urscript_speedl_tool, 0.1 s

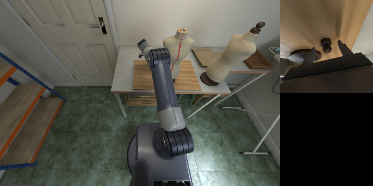R 140 616 681, 52 86 -2, 4 0 100, 75. Base. Camera 664, 0 85 53, 100 0 0

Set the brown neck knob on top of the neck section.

speedl(in_tool([0.003, -0.001, 0.044, 0.00, 0.00, 0.00]), a=5)
rq_move(80)
set_base([0.000, 0.000, 0.00])
